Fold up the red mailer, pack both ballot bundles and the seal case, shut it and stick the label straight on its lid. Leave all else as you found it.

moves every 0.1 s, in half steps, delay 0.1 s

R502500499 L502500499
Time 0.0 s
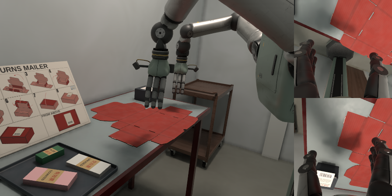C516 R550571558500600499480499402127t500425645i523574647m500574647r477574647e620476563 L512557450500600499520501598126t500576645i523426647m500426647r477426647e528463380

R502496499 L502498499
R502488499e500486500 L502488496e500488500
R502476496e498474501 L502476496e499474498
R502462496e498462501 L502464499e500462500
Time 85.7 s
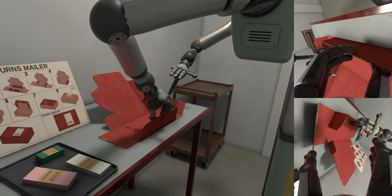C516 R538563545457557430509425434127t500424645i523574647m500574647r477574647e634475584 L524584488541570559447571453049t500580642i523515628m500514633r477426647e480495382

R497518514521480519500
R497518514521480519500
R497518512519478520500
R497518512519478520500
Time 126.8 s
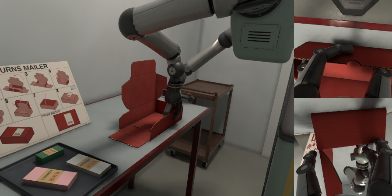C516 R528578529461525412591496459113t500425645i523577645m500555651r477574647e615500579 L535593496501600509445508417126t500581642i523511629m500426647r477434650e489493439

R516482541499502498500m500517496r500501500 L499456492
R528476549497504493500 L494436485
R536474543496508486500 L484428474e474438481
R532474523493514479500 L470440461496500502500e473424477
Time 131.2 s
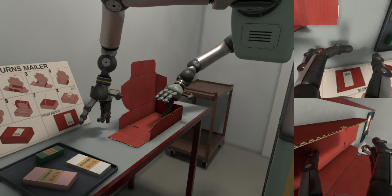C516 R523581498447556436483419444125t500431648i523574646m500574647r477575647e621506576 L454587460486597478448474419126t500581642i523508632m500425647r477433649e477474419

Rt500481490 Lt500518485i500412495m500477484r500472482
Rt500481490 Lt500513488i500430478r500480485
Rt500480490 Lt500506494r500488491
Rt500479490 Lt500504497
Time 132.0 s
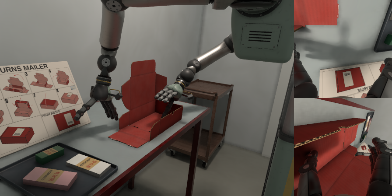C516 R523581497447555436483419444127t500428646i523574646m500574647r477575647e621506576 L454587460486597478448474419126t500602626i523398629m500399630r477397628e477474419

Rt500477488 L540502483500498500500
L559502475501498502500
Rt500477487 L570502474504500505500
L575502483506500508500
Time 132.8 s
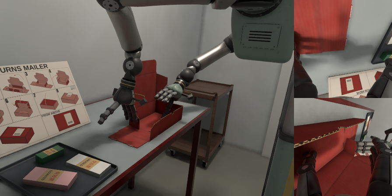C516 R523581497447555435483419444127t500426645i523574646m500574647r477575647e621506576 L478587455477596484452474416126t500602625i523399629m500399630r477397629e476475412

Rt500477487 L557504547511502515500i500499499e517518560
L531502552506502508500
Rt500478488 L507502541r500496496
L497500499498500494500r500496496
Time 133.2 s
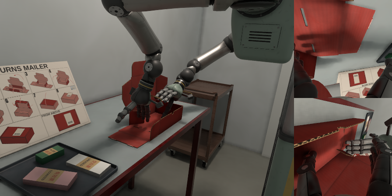C516 R523580497447555435483418445127t500425645i523574646m500574647r477575647e621506577 L489587464467594491454476415126t500602625i523398629m500399630r477400631e479477423

L498502455493500488500
Rt500478487 L486502428488500483500
L475500417486500478500
L473500412487500480500r500499499e487484423
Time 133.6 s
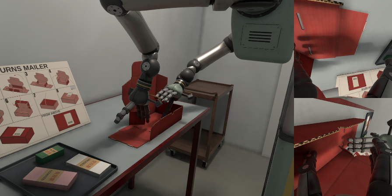C516 R523580497447555435483418445127t500426646i523574646m500574647r477575647e621506577 L488587458474596486452475416126t500602625i523398629m500399630r477398629e477476417

L479502411488500483500e490484426
L494502409493500490500e494486426
L510502411r500499500e498494420
L536502421e501498436
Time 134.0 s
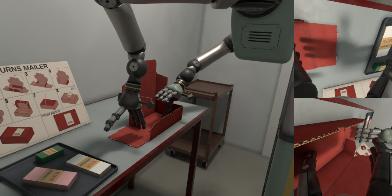C516 R523580497447555435483418445127t500426645i523574646m500574647r477575647e621506577 L484587438486597479448474418126t500602625i523398629m500399630r477398629e474473400

L558502434r500501500e503504455
L573502451
Rt500478487 L581502470
L577504497
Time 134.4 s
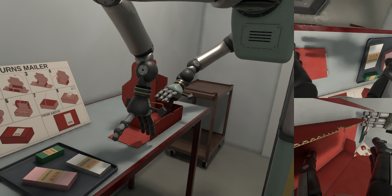C516 R523580497447555435483419444127t500426645i523574646m500574647r477575647e621506576 L495587424486597479448475418126t500602625i523398629m500399630r477399629e475474389

L565502520
L524502535r500497498
L482502540
L456502545
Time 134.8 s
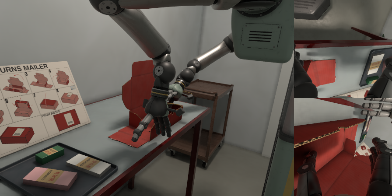C516 R523581497447555435483418445127t500426645i523574646m500574647r477575647e621506576 L508587426486597479448474418126t500602625i523398629m500399630r477400630e475478399

L448502551e499482524
L453502562e501484537
Rt500479488 L462502569e503496542
L478502570500498500500e506504550
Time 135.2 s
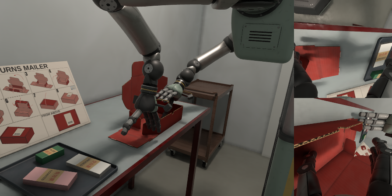C516 R523581497447555435483419444127t500426645i523574646m500574647r477575647e621506577 L498587437486597478448474418126t500602625i523398629m500399630r477398629e475475404

Rt500479489 L492502573e510492568
L508502570r500499499e516484582
Rt500480489 L520500567500500500500e518492573
L534500549i500496497e517504554
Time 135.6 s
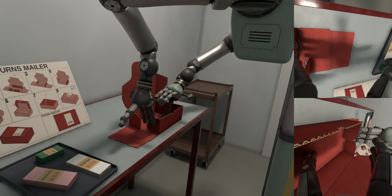C516 R523580497447555435483419444127t500426646i523574646m500574647r477575647e621506577 L495587452486597478449474418126t500602625i523401631m500399630r477398629e477474418

L537498525i500496497e511502535
L515480509i500496497e503482512
L486456504e497444499
L462438492e493428479
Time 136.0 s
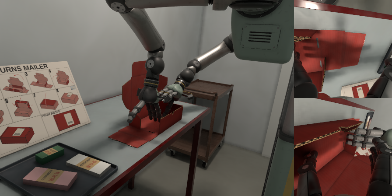C516 R523581497447555436483419444127t500428646i523574646m500574647r477575647e621506576 L501585460486596478449474418126t500602625i523397628m500399630r477398628e479473426

L452436475e488440451
L440454452i500501501e484456426
Rt500479489 L433482431i500502501e484474418
Rt500480490 L436504417494500502500e487490425
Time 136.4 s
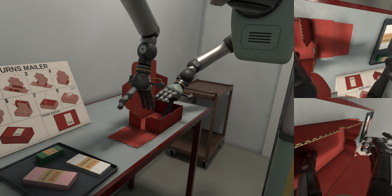C516 R523581497447555435483418445127t500427645i523574646m500574647r477575647e621506577 L491572455486597478449474418126t500602625i523396627m500399630r477398628e477460417

L440512417490500507500e494498450
L445516417483500512500
L445516417481500512500i500499499
L447526418481500512500
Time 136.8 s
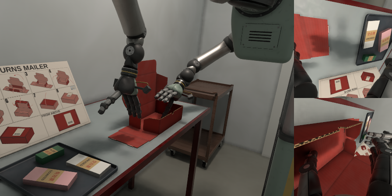C516 R523581497447555436483419444127t500427646i523574646m500574647r477575647e621506577 L478573437482594472450467420126t500602625i523399629m500399630r477398628e475458405

L452536425484500509500
Rt500479488 L467542443492500506500
L481540465497500503500
Rt500478488 L491526484
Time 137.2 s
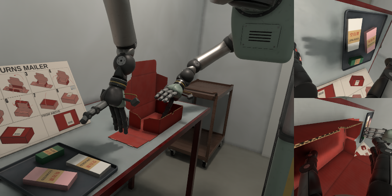C516 R523581497447555436483419444127t500427646i523574646m500574647r477575647e621506577 L468580421476589462452455424126t500602625i523399629m500399630r477398628e474463400

hold
Rt500478487
Rt500478487 L501502502
Rt500477487
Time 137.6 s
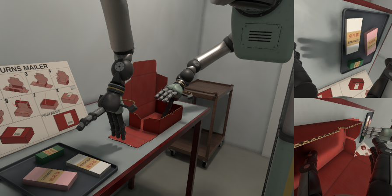C516 R523581497447555436483419444127t500427646i523574646m500574647r477575647e621506577 L467583419476589462453455424126t500602625i523399629m500399630r477398628e474465399

hold
L499504503
hold
hold
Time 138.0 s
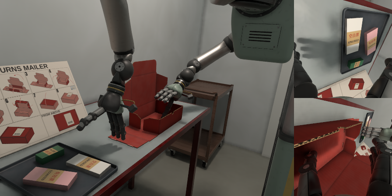C516 R523580497447555435483419444127t500426646i523574646m500574647r477575647e621506577 L467583419476589462453455424126t500602625i523399629m500399630r477398628e474465399

L501502502
Rt500477486
hold
L500514500
Rt500477487 L500534500
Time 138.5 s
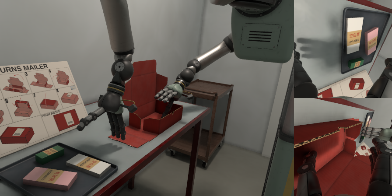C516 R523581497447555435483419444127t500426645i523574646m500574647r477575647e621506577 L467583419476589462453455424126t500602625i523399629m500399630r477398628e474465399

L500542500
L501534502
L501518502
Rt500478487
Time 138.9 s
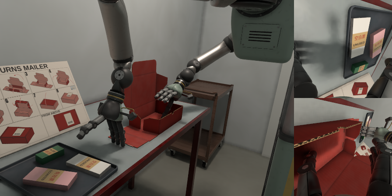C516 R523580497447555435483418445127t500426645i523574646m500574647r477575647e621506577 L467590419476589462453455425126t500602625i523399629m500399630r477398628e474470401

L500504500m500498499
Rt500479488 Li500498499
Lm500499499
L504504505i500498499
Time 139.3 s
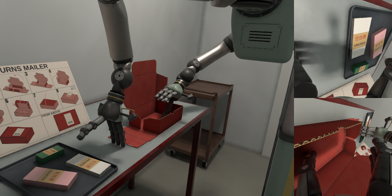C516 R523581497447555435483419444127t500426645i523574646m500574647r477575647e621506576 L467591419476589462453455424126t500602625i523398629m500397629r477398629e474471401

L511504515
Rt500480489 L515504524m500499499
L516504528
L515504524i500499498
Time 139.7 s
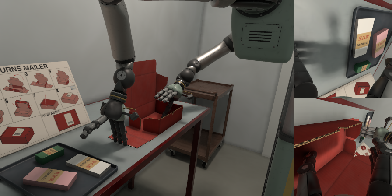C516 R523581497447555435483419444127t500426645i523574646m500574647r477575647e621506576 L468591422476589462453455424126t500602625i523399630m500398629r477399630e475471404

L512506519
Rt500481490 Li500494493m500495496r500493495
Li500492492r500491493
Li500490491m500493494r500490491
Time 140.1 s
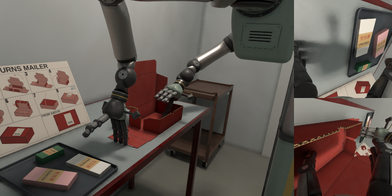C516 R523581497447555436483419444127t500426645i523574646m500574647r477575647e621506577 L469590424476589462453455424126t500602625i523404633m500402632r477404634e475472405

Rt500481490 L507504510m500492493r500489490
L507500512i500489491m500491492r500488489
L508494514i500488490m500490491r500487488
L508488514i500488489r500486487
L509484516i500487489m500490491r500486487
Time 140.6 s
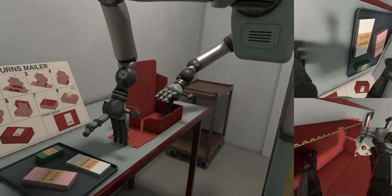C516 R523581497447556436483419444127t500426646i523574646m500574647r477575647e621506577 L469590423475589461454454425126t500602625i523402632m500401631r477403632e475472406

L510480518i500487489r500486487
Rt500480489 L511478519i500488489m500491492r500486486
L511478521i500490489
L511480521505502496500i500490488
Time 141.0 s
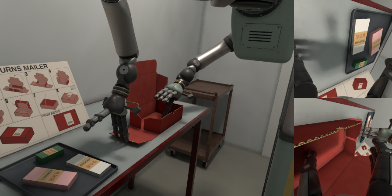C516 R523580497447556436483419443127t500425645i523574646m500574647r477575647e621505577 L470585424475588460454452425126t500602625i523397629m500397628r477399631e475469406

L512486519508502494500i500491489m500494493r500488486
L512490519508502494500i500492490r500488485
L514494522508502492500i500492490r500488485
L517498530508502492500i500492490m500496495r500489486
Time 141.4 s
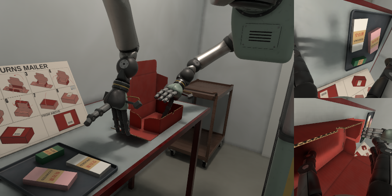C516 R523580497447556436483419443127t500424645i523574646m500574647r477575647e621505577 L470581425476590463453456423126t500602625i523396628m500396627r477398630e475466403

L521502534510502493500i500492489m500498498r500489485
L518506527512502493500i500492489m500498498r500488484
L505512507512502493500i500492488m500499499r500488483
L492512486512500493500i500493489r500491485
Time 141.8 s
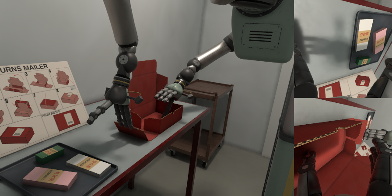C516 R523580497447556436483419443127t500424645i523574646m500574647r477575647e621505577 L473579429482594471450466420126t500602625i523395627m500398629r477396628e474464398

L485504476518500490500i500496490r500494488e508506416
R506526499 L486494478523502488500i500497491r500495489e516512391
L490492482524502485500i500501499r500497490e522518395
L492490486520500487500i500506505m500499499r500504502e523516416
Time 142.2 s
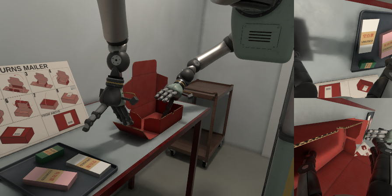C516 R523580497447556436483419444127t500425645i523574646m500574647r477575647e621506577 L471580426490598484448481417126t500602625i523390621m500399629r477389621e476465380

L492492491518500490500i500507506r500508507
L495498493511500495500i500504503r500507507
L497500499506500498500r500503502
Rt500482490
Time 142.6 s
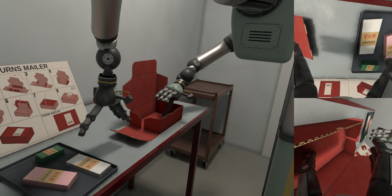C516 R523580497447556436483419444127t500424645i523574646m500574647r477575647e621506577 L470578424498600497447496415126t500602625i523400631m500399629r477398630e480467365

Li500498497
Lr500497497
Rt500483490 Li500497497r500497497
Li500492493r500493493
Lt500497503i500495495m500503502r500495495
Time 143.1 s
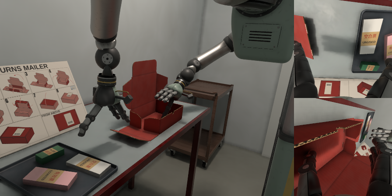C516 R523580497447556436483419443127t500424645i523574646m500574647r477575647e621506577 L470578424498600497447497415126t500602625i523402633m500399629r477402633e481467365

Lt500488511i500505503m500512509r500504503
Lt500480516i500520513m500517512r500517511
Rt500483491 Lt500479515i500524514m500518511r500518511
Rt500484491 Lt500482512i500520511m500518510r500512507
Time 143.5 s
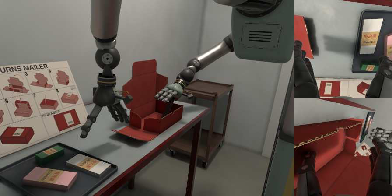C516 R523580497447556436483419444127t500424644i523574646m500574647r477575647e621506577 L470578424498600497447497415126t500590636i523411639m500411639r477414642e481467365

Rt500484492
hold
Rt500485492
L501502502r500496497
